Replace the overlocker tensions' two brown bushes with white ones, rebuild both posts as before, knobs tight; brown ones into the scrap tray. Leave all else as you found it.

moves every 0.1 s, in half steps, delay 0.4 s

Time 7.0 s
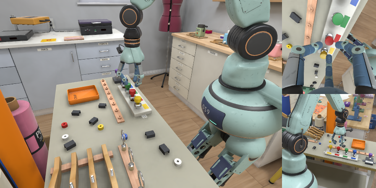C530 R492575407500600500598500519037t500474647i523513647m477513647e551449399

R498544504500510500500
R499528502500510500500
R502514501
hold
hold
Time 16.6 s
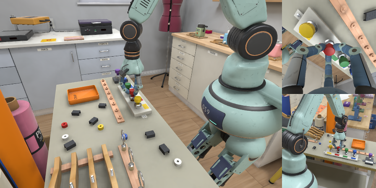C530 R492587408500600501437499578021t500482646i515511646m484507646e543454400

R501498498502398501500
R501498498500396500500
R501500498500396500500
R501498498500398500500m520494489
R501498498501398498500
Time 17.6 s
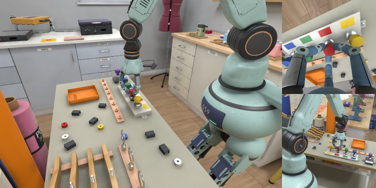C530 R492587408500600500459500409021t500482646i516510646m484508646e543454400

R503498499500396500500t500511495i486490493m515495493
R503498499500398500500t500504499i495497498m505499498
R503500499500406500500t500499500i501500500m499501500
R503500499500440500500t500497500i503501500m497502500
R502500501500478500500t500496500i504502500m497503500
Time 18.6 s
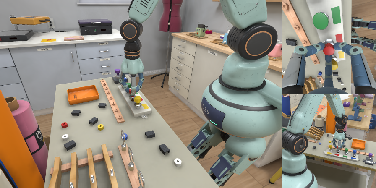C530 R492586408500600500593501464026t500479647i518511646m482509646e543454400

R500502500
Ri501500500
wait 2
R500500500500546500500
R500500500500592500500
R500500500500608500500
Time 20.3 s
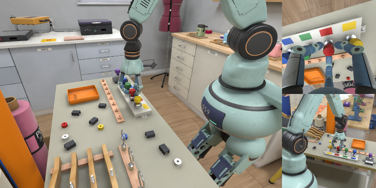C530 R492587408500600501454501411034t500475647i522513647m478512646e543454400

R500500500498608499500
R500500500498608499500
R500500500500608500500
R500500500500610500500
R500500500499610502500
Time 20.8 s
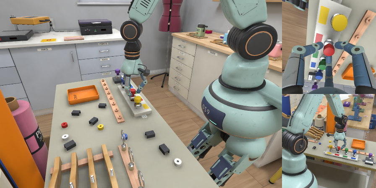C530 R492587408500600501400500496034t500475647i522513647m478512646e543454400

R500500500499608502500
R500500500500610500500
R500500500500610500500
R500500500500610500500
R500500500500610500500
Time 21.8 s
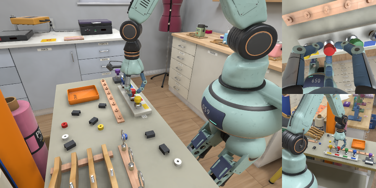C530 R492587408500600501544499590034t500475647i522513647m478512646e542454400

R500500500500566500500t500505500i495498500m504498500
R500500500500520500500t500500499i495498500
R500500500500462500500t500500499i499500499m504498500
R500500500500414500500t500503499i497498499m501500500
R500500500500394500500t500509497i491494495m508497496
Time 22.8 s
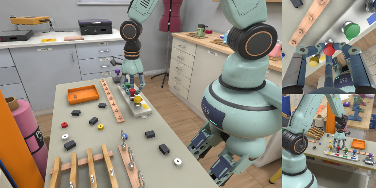C530 R492587408500600500575500566022t500481646i517511647m484509646e543454400

R500500500502390501500
R500500500502390501500
R500498500500390500500
R500498500500390500500
R498500499500390500500
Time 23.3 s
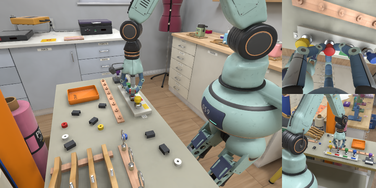C530 R492587408500600500480500598021t500483646i515511647m484508646e543454400

R498500499501388498500m520493490
R498498499503390499500
R498500499500390500500
R499500497500388500500
R499498497500390500500
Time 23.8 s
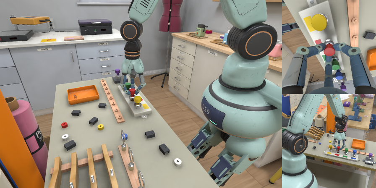C530 R492587408500600500405500532021t500483646i515511647m483508646e543454400

R499500497500388500500
R499500497500388500500
R501500498500390500500m521494489
R501500498500392500500
R502500496502388501500
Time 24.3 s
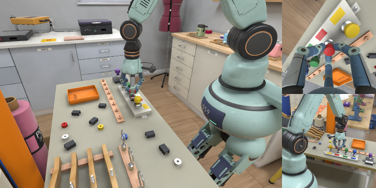C530 R492587408500600501418500443021t500482646i515511647m483508646e543454400

R502500496502390501500
R501500498500390500500
R503500499501390498500t500512495i486489492m515495493
R503500499501388498500t500504498i495496498m505498498
R503500499500398500500t500499500i501500500m499500500
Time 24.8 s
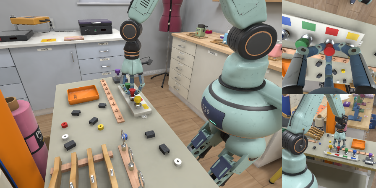C530 R492587408500600501508501400021t500482646i515511647m484508646e543454400

R503500499500436500500t500497500i502502500m497502500
R500500500500478500500t500495500i504503500m496503500
R500500500t500494499i505503499m495505500
Ri504501500m497503501
R500500500500508500500t500498500
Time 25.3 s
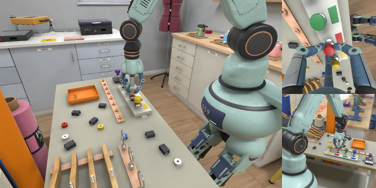C530 R492586408500600501592501460024t500480647i517511647m482508646e543454400

R500500500500546500500
R500500500500588500500
R500500500500606500500
R500500500500608500500
R500500500500608500500
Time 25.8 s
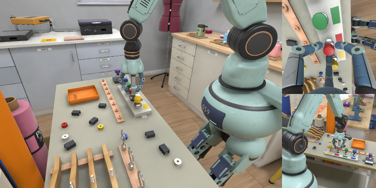C530 R492586408500600501591500458036t500474646i522513647m478513647e543454400

R500500500499610502500
R500500500499610502500
R500500500498610499500
R500500500498610499500
R500500500500608500500
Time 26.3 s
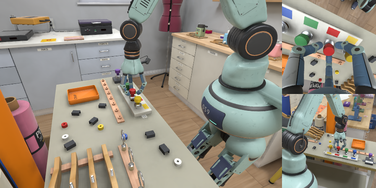C530 R492586408500600501514501401035t500474647i522513647m478513647e543454400

R500500500500610500500
R500500500500608500500
R500500500500610500500
R500500500499610502500
R500500500499610502500
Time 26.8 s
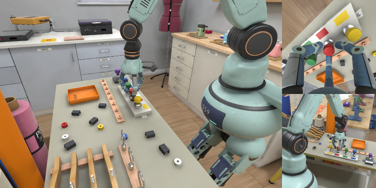C530 R492586408500600501422500438035t500474647i522513647m478513647e543454400

R500500500498610499500
R500500500498608499500
R500500500500610500500
R500500500500610500500
R500500500499610502500
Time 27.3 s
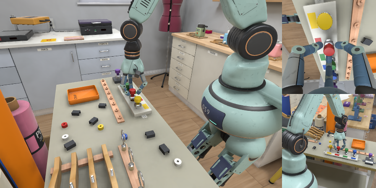C530 R492586408500600501407499536035t500474647i522513647m478513647e543453400

R500500500499608502500
R500500500500610500500
R500500500500610500500
R500500500500610500500
R500500500500608500500
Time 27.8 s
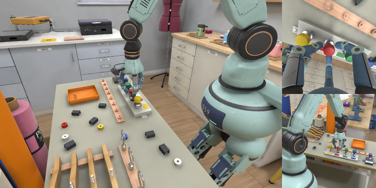C530 R492587408500600501473499596035t500474647i522513647m478513647e543454400

R500500500500608500500t500505500i495497500m505497500
R500500500499610502500
R500500500499602502500t500505500i495497500m505497500
R500500500500568500500t500505500i495497499m506497499
R500500500500522500500t500503500i495497499m506497499
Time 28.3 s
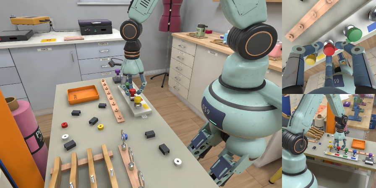C530 R492586408500600501577499564035t500474647i522513647m478512647e543454400

R500500500500462500500t500503499i495497498m505497498
R500500500500416500500t500509496i488493494m512493494
R500500500501396498500t500514493i481489489m518490489
R500500500501392498500t500515492i480488488m519489488
R500500500500392500500m519490489
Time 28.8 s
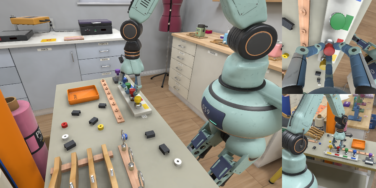C530 R492586408499600501599501514024t500480647i517510647m483509648e543453400

R500500500500392500500
R500500500500392500500
R500500500500392500500
R500500500500392500500
R500498500500392500500
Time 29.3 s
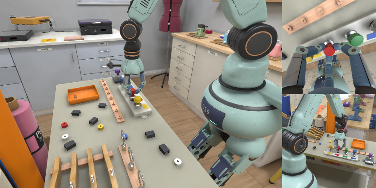C530 R492586408500600501553499585021t500481646i516510647m485508646e543454400

R500498500500392500500
R498500499500392500500
R498500499500392500500
R500500500500392500500
R501500498502392501500t500513494m520492489
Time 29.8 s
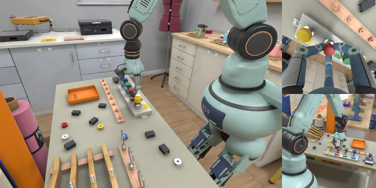C530 R492586408500600501446499584021t500482646i516510647m485508646e543453400

R501500498502394501500
R501500498501394498500
R501500498501392498500
R501500498500390500500
R501500498500392500500
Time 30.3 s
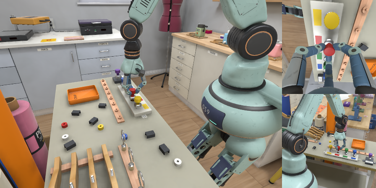C530 R492586408499600501400499508021t500482646i516510647m484508646e543453400

R501498498500392500500
R501496498500398500500
R500494500500438500500
R500494500500478500500
hold
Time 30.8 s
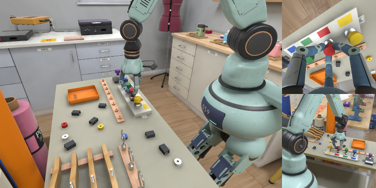C530 R492586408500600500449500414021t500482646i516510646m484508646e543453400

hold
hold
R497488501
R488478503
R457482512
R430496519
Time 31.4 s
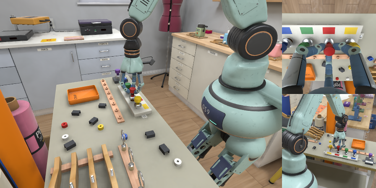C530 R492585408500600500486500401021t500482646i516510647m484508646e544453400

R412512524
R410526525
R425530521
R448526514
R473516507
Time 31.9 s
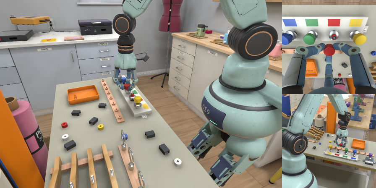C530 R486582409500600500486500401021t500482646i516510647m484508646e541455401

hold
R500500500
hold
hold
R500524500m520493489
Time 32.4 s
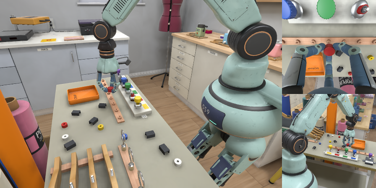C530 R466588415500600500485500401021t500482646i516510647m484508646e529466404

R500546500
R500542500
R500522500502502501500
R502508501
R502502501500500500500
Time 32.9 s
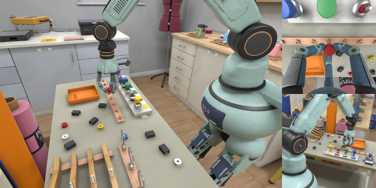C530 R466590415500600500485500401021t500482646i516510647m485509646e528467404

hold
hold
R500504500500502500500t500507497i490494495m510496495
R500506500500504500500t500499500i499500500m501500500
Rt500498500i502501500m498501500
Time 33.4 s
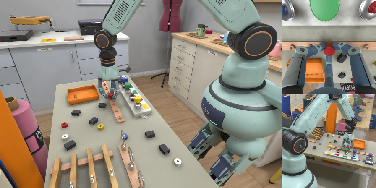C530 R466596415500600501485501401021t500482646i516509647m485509646e525470404

Rt500496500i503502500m497502500
R500498500t500495500i505502500m495503500
R500496500t500495501i504502500m495503500
R500482500t500498501
R503464499t500501501i499499500m501500500
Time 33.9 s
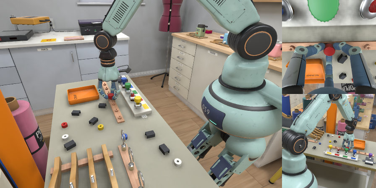C530 R466597415500600501483500401024t500480646i518511647m483510647e525471405

R518442495t500504499i494497498m506497498
R537430490t500503500i497498500m503498500
R564446481t500504499i496498499m503498499
R586470475t500499500i501500501m499500501
R590488475t500499500i501500500
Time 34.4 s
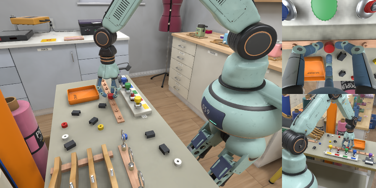C530 R466593415499600501483501401034t500475647i522513647m478513647e527468404

R582500478501498498500t500499500
R555520485
R526536492t500501500
R507540499499498497500
R500530500t500504500i496498500m505497500
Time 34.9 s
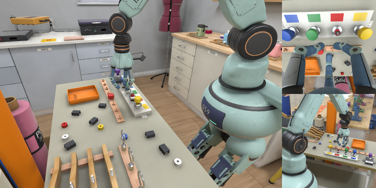C530 R484581410499600501483501401027t500478646i519510646m481511646e542454401

R500518500t500504500
Rt500505500i496498500
R500502500t500504500i496498500m505497500
Rt500504500i496498500m505497500
Rt500504500i496498500m505497500
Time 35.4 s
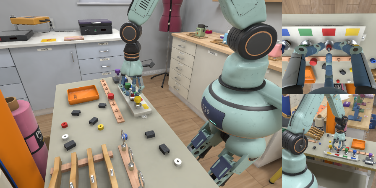C530 R492589408500600501485501401026t500479646i519510646m482510647e541455400

Rt500505500i496498500
Rt500499500i496498500m501500499
Rt500503498i497498498m505497497
R500498500t500505497i494496496m508495495
R500488500t500507497i494496496m509495495
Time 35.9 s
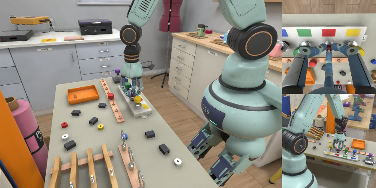C530 R492590408500600501485501401013t500485647i513507647m488507647e540455400

R500474500i493496496m509495495
R498464499
R490462498
R468476492
R445496486
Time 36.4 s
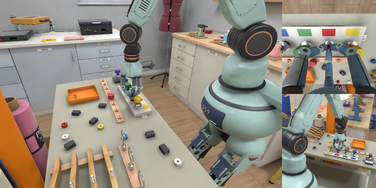C530 R492589408500600501485501401010t500486646i511506646m489506647e541455400

R427516482
R423528481
R439530485499500502500t500507497m509494496
R457524489i492495495m510493495
R478512495t500508496i491494494m511493494
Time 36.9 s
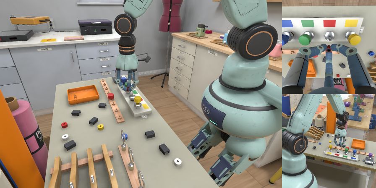C530 R485582406500600501485501401010t500486646i511506646m490506647e542454399

R495504498t500506497i493496496m508495495
R500500500i494496497m508495496
hold
Rm507495496
hold
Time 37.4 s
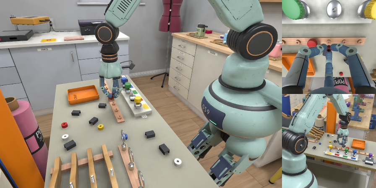C530 R471588403500600501485501401010t500486646i511506646m490506647e531463398

hold
R500522500
R499542502
R497538501
R497522501
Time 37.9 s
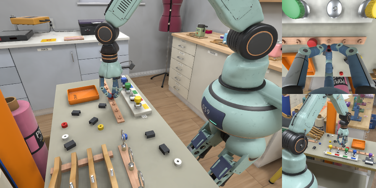C530 R471588403500600501485500401010t500486646i511506646m490506647e531463398

R500508500
R502502501
hold
hold
R500504500500502500500t500505498i495497497m506495497
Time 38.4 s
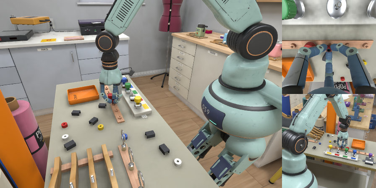C530 R471595403500600500485500401010t500486646i511506646m490506647e528467398

R500506500500504500500t500502499i498499499m502498499
Rt500499500i501501500m499501500
R500500500t500497500i503501500m497502500
Rt500495500i504502500m496502500
R500496500
